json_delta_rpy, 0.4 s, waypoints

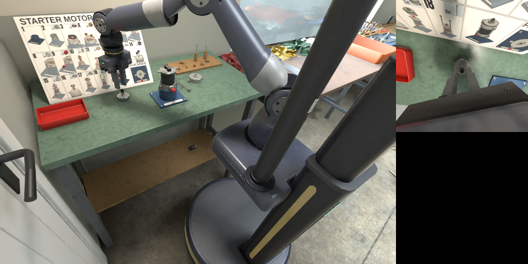R 517 386 918, 0 0 -100, 49 -87 0, 24. Base. Camera -227 519 1353, 59 -43 -69, -51 -85 9

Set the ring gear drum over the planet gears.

{"arm": {"position": {"x": -1.5, "y": -0.7, "z": -39.6}, "rotation": {"roll": 0.4, "pitch": 0.2, "yaw": 0.5}}}
